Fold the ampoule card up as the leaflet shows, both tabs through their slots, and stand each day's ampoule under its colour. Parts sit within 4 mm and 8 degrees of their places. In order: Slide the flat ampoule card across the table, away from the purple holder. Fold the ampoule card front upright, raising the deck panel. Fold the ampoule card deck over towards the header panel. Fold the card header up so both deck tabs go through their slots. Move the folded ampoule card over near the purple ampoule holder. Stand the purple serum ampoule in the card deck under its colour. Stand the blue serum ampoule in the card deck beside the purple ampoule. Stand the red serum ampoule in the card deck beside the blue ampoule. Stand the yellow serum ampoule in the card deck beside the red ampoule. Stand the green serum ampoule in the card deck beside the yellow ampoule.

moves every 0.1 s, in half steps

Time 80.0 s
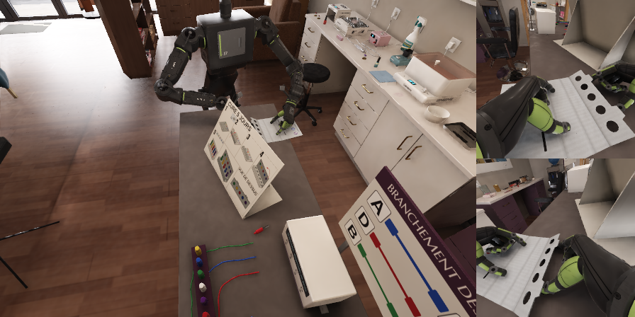C550 R525703475570570517523500403062t515495625i515599626m506544574r490540566l479539559e411656497 L553702478437576485479502598052t517498624i514406625m506456574r490460566l479461560e594676584

Lt487501499i496497499
R504498501 L499526506502500498500t487501498i497497499
R508500503 Lt487501498
R512500502 Lt487500498i498498499
R512500502 Lt486500499i498498500
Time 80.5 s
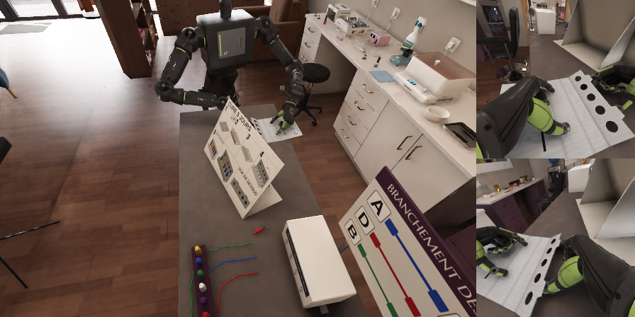C550 R526703475570570517523500403062t515495625i515599626m506544574r490540566l479539559e412657496 L553702478436576485479502598053t517499624i514406625m506456574r490460566l479461560e594676584

R512498502
R510498503 Li499499500
R512500502 L501526508
R512500502 Lt485499499
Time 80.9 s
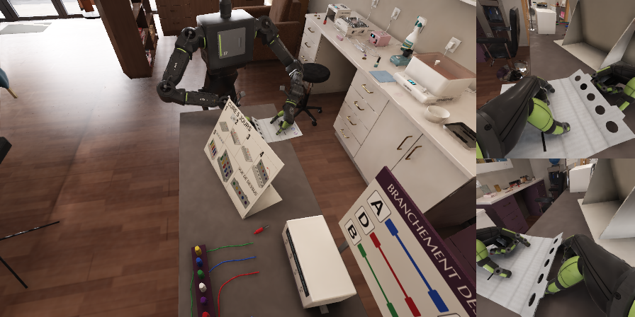C550 R529703476570570516523500403062t515495625i515599626m506544574r490540566l479539559e414658496 L553702478436576485478502598052t517499624i514407625m506456574r490460566l479461560e594676584

R513500504e511496494 Li499499500
R511498504e511496494 Li499500500
R512498502 Lt484499498
R512500502
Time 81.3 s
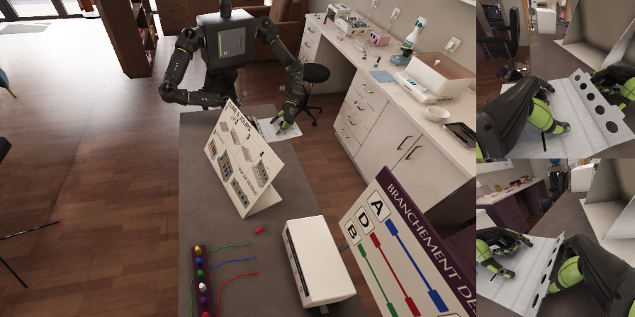C550 R531703476570570516523500403062t515495625i515599626m506544574r490540566l479539559e417658495 L553702478436576485478501598052t517499625i515407625m506456574r490460566l479461560e594676584

R513498504 Li499501500
R510498503
R512498502t501499500
R513498504
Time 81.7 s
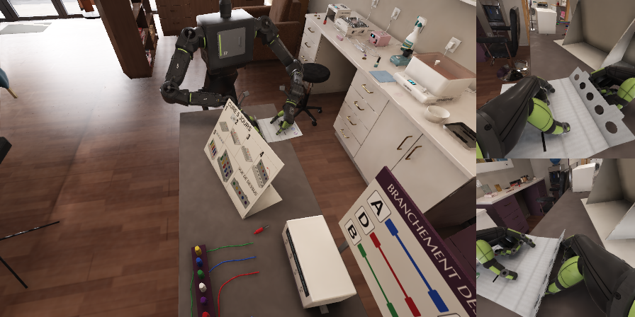C550 R533703477570570516523500403062t514494625i515599625m506544574r490540566l479539559e419658495 L553702478436576485478501598052t516499624i515407625m506456574r490460566l479461560e594676584

R515496504t502500500 Li499501500
R517496506
R517494506502500498500 Li500502501
R517494506501500496500t504501500
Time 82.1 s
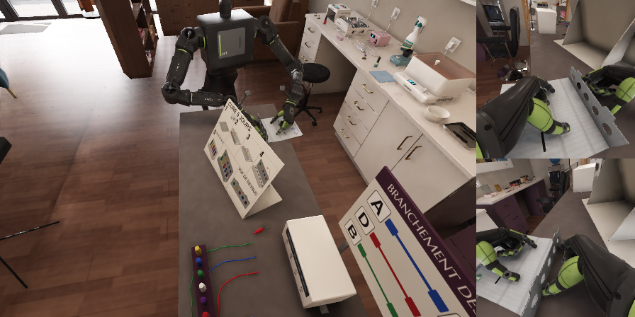C550 R535703477570569516522501402063t511493624i513599625m506544574r490540566l479539559e420659495 L553702478437576485478501598052t516499624i514407625m506456574r490460566l479461560e594676584

R517492506501498494500t506501500
R515492506501500494500i502500500 Lt486496499i500502500
R513490504501500492500t508502500 Lt487493499
R513492506503500490500 Li499502500
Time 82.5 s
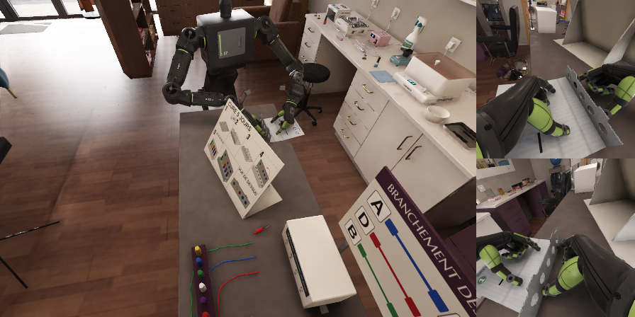C550 R537701478573566517523500403063t513494624i515600625m506544574r490540566l479539559e420660495 L554702479436576486478501598055t514503624i516408626m506456574r490460566l479461560e594676584

R513492504503500492500t507502501 Lt488491500
R513492504503500490500
R513494504503502490500t506501501 Lt488494500
R509496505501502492500t505502501i499500500 Li499500499
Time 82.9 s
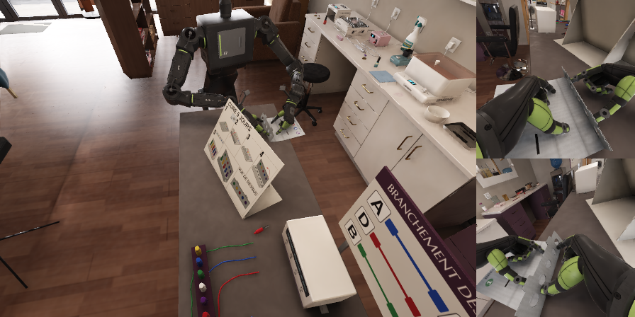C550 R539699478577561519523501403062t516494624i516599625m506544574r490540566l479539559e420662496 L554702479436576486479500598052t515500624i515410626m506456574r490460566l479461560e594675584

R507496503 Lt489492499
Rt503502501
Rt502502501 Li499500500
Lt488497499
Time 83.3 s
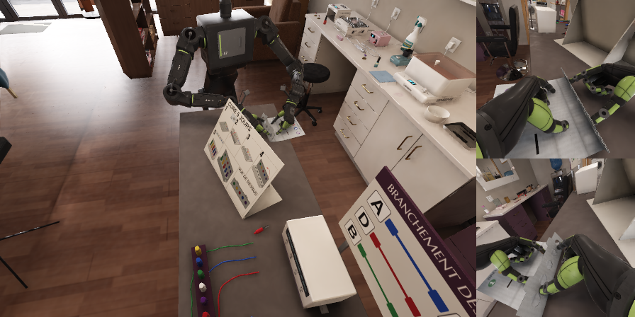C550 R540699478578559519523500403064t517493624i515600625m506544574r490540566l479539559e420663497 L554702478436576486479500598046t516494624i515408625m506456574r490460566l479461560e594675584

Rt501504501 Lt488499499
R502500502 Lt488500499
Rt500504500 Lt488501499
Lt488502499
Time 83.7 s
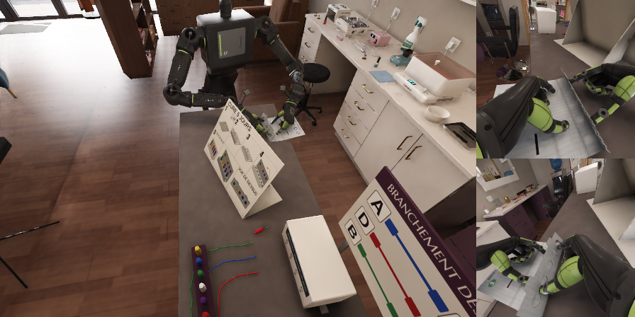C550 R540699478579559519523501403063t517493624i515600625m506544574r490540566l479539559e420663497 L554702478436576485479501598047t516494624i515408625m506456574r490460566l479461560e594676584

Lt488503499
Rt500504501 Lt489503499
R498500500500500502500 Lt489504499
R488500498499502506500t500504501 Lt489505499i499500501
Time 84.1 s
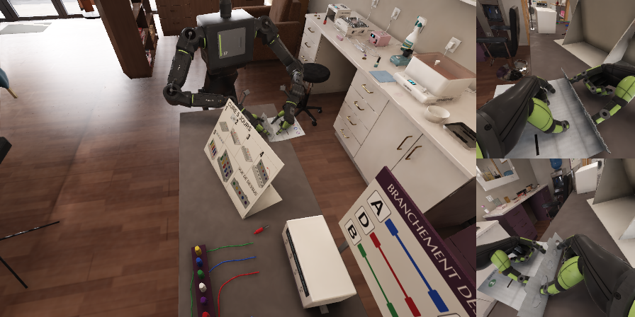C550 R539699478578559519523501403062t516494624i515600625m506544574r490540566l479539559e420663497 L554702478436576485478501598047t517495624i515409625m506456574r490460566l479461560e594676584

R479502495497502510500t500504501i501499500
R473506496496500513500t499503501e488476490 Lt490505499
R473510496496500513500e489478492 Lt490506499i499498500e501502504
R481512497497500510500i500501500e492492499
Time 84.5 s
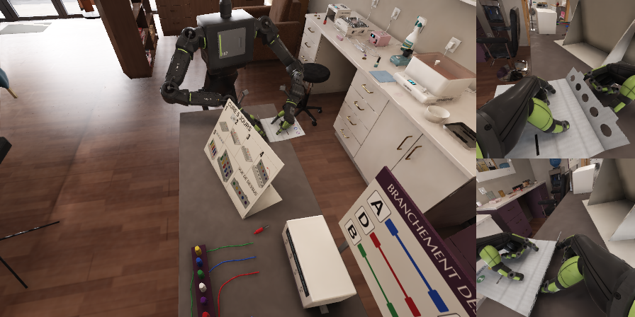C550 R534701477573566517523500403059t515497625i515599625m506544574r490540566l479539559e418658495 L554702478437576485478502598047t517495625i515410626m506456574r490460566l479461560e594675584

R488514498t500498499e496498501 L495522509t490507499i499498499
R494512499t500497499e498502500 L497504508503502495500
R500506500e502504502 L503488510503500492500t490508498i499497499
Re504504501 L522478511500500488500t492507498
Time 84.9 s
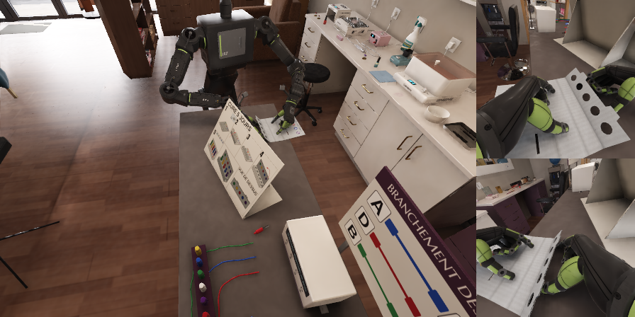C550 R533704476571568517523501403062t515495624i515600625m506544574r490540566l479539559e417659495 L554701479439578487479500598053t511501624i514408625m506456574r490460566l479461560e595674584

R505498503 L538476513500500488500t499502499i501500500
R507498505 L542488512503500490500t506497501i501501500
R507498505 L536504509501500492500t507495501
R505500503 L521516505
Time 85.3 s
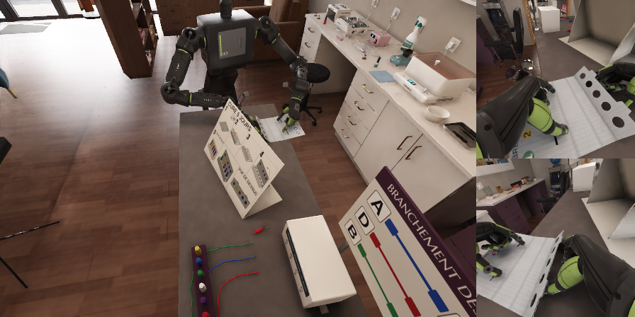C550 R534704477571568517523500403062t515495624i515600625m506544574r490540566l479539559e418659495 L563700481445582487479501598053t513500624i515408625m506456574r490460566l479461560e599671586

R504500501 L507520503500500498500
R504500501 L498520502
Rt499500500 L498518502
R502498502 L496518503
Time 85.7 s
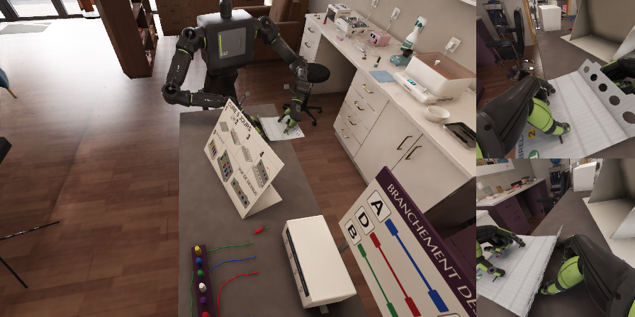C550 R535704477571568517523500403062t516494624i515600625m506544574r490540566l479539559e419660495 L564702481445583487479501598052t517500624i516408625m506456574r490460566l479461560e599671586

L494518503
Lt497498501
Lt496497501i498499500
R498500500 Li498499500
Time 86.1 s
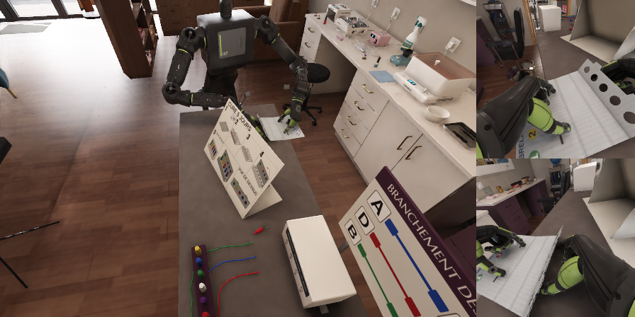C550 R535704477571568517523500403063t515494624i515600625m506544574r490540566l479539559e420660495 L564702481445583487479501598052t517500625i516409626m506456574r490460566l479461560e599671586

hold
Lt495496500
Li498498500
Lt495495500
R498500500t499501500 Lt495495500
Lt495495500i498498499
Lt494495500
hold
Rt498501500 Lt494494500
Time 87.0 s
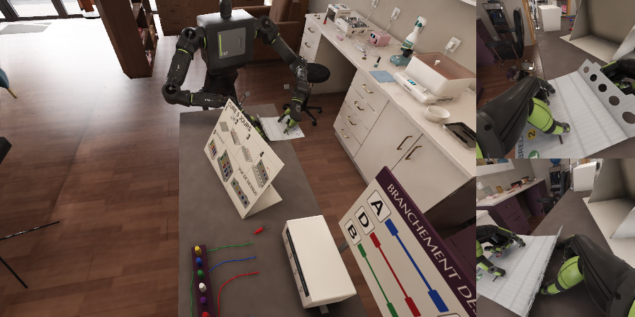C550 R535704477571568517523501403062t516494624i515600625m506544574r490540566l479539559e419660495 L564702481445583487479501598052t516500624i515408625m506456574r490460566l479461560e599671586

R502498502
R506498501
R510500503500500498500 Lt494494500i499498500
R512500502t498500500 Lt494493500
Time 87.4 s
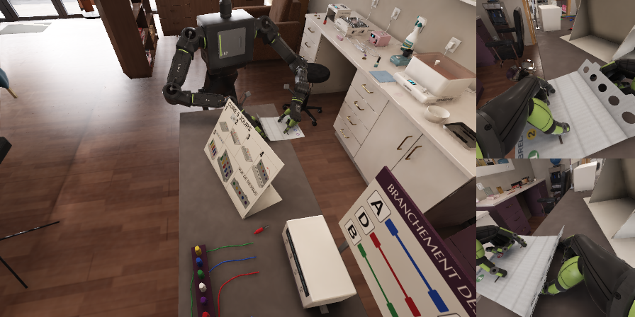C550 R537704478572568517523501403062t515494624i515600625m506544574r490540566l479539559e420660495 L564702481445583487479501598052t516499624i515408625m506456574r490460566l479461560e599671586

R510500503
R510500503500500498500
R510500503
R508500503t499501501
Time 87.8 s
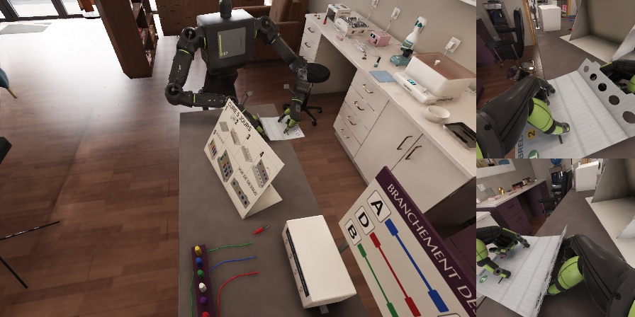C550 R539704478572567517523500403063t514494624i515600625m506544574r490540566l479539559e422661495 L564702481445583487479501598052t516499624i515408625m506456574r490460566l479461560e599671586

Lt493493500
R502500500
Rt500501500 Lt493492500
Rt501502500i500496501
Rt501507502i500491502m500500498r500501498l500500499
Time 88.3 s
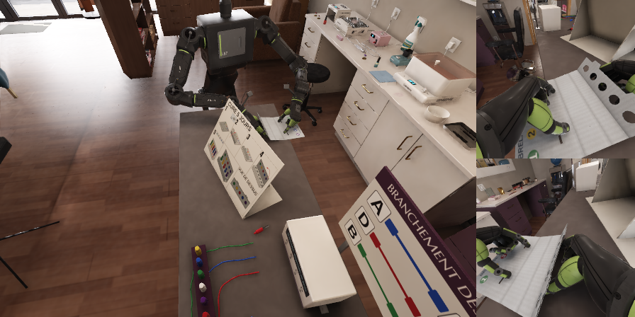C550 R539704478572567517523500403062t515494625i515599625m506544574r490540566l479539559e423662495 L564702481445583487479501598052t515499624i515408625m506456574r490460566l479461560e599671586

Rt501511502i500488502m500500497r500500497l501500497
R500500500t500507501i500494501m500500497r500500497 Lt493492500i500499499
Rt500503500i500499500m500500497r500500497l501501497
Rt499499500i500502500m500500497r500500497
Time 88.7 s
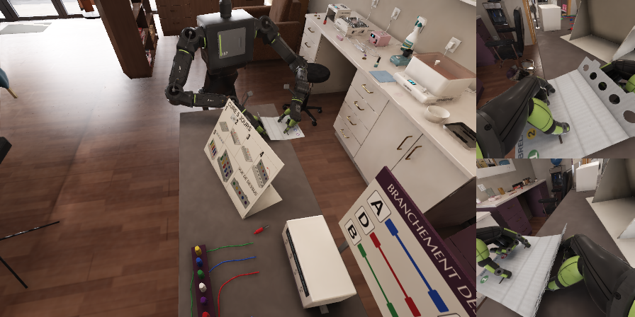C550 R539704479572567517523500403050t516501626i515589627m506544570r490540562l479539556e423662496 L564702481445583488479500598052t516499624i515408625m506456574r490460566l479461560e599671586

Rt499498500i500504500m500500497r500500497l500500498 L496512503t492491500i499500500
Rt499497499i500505499m500500497r500501498l500501498 L494498503
Rt499499499i500501499m500500499l500501499 L488484500498500500500
Rt499505500i500493500r500502500 L477474495497500507500t495494500
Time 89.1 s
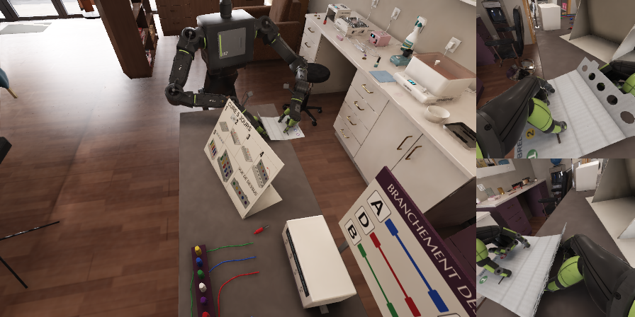C550 R539704478572567517523501403054t517499625i516592627m506544567r490541559l479541554e423662495 L563701481445583488479500598045t509492624i514407625m506456574r490460566l479461560e599671586

Rt499514502i500488501m500500499r500501499 L463474493496500511500t502501500i501501501
Ri500491500m500501498r500501498l500500499 L456490492496500511500t506506500
Rt499507501i500498499m500500497l500501498 L459504494497500508500t506507500
Rt498505500i499501499m500501498r499501498 L477516497499500506500
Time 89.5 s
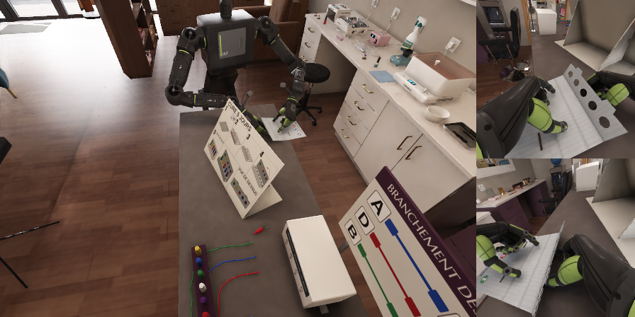C550 R539704478572567517523500403036t517510627i516577629m506544565r490542558l478541553e423662496 L554699479439578486479500598048t513496624i515408626m506456574r490460566l479461560e596674584

Rt498506500i499500499m500501498 L492522499499500504500
Ri500500499r500501499l500500499 L498524502
Ri500501499r500501499 L501528504
Rt499503500i500504499 L499534504
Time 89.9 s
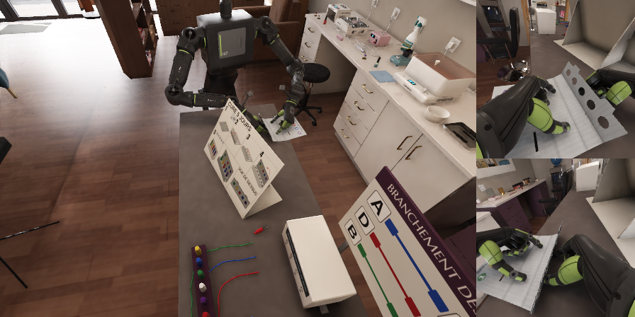C550 R539704479572567517523500403032t517512627i516573629m506545563r490543556l478542551e423662496 L554702479437576485479502598051t518498624i516409626m506456574r490460566l479461560e595675584

Ri500505499 L497534505t497500500i498499499
Ri499505499 L497532505
Ri499505499 Lt494499500
Rt498501500i499505499 Lt491499500i496499500
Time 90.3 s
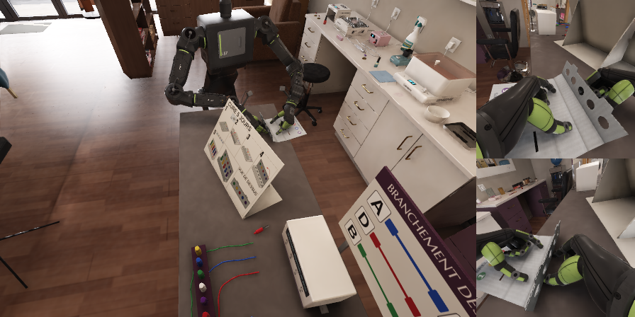C550 R539704479572567517523500403032t517512627i516574629m506545563r490543556l478542551e423662496 L554703478437576483478503598051t521500624i517409625m506456574r490460566l479461560e594676584

Ri500505499 Lt490498500i496498500
Ri500505499 Lt489498500
Ri500505499 Lt488498500i495498500
Rt498502500 Lt487497499
Ri499505499 Lt486497499i495497499
R503500495500498500500t498498500i499508499m500499501r500499501l500500501 Lt486497499
R507500491500492500500t498487499i499519498m500499505r500500503l501498503
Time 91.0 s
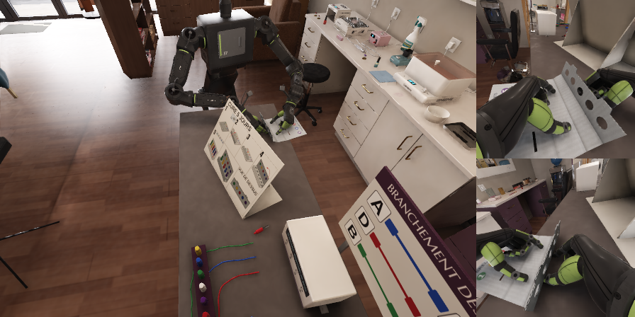C550 R539703479572567518523500403033t517512627i516574629m506545563r490543556l478542551e423662495 L553702478436575483478503598051t519499624i515409626m506456574r490460566l479461560e594676584

R507498493t498478496i499529495m500499505r500498508l501497505 Lt485497499
R508498497t499478496i500526495m500499508r500499504l500499504 Lt485496499
R510496501t499480495m500499507r500499502l500500503 Lt484496499
R512492500t501486495i500509497m500500505r500500502 Lt484495499i497496499
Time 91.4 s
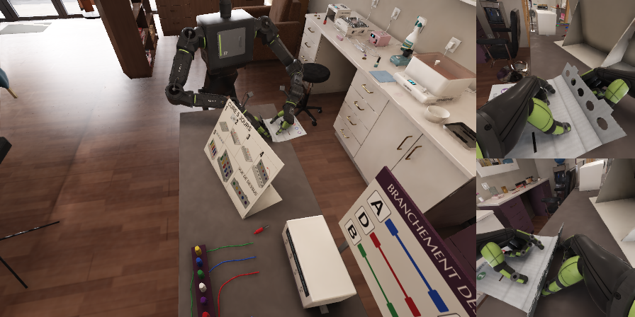C550 R540704478572567520526501403067t513490624i515602625m506543572r490541562l478539556e424660495 L553702478436575483478503598052t518500624i514409625m506456574r490460566l479461560e594676584

R512490498t503490497i501506498l501500502
R512488498501500496500r500500502 Lt483495499i497496499
R512488498t505496499i502506498r500500502l500500502
R512488498501498496500t505499500 Lt482494498
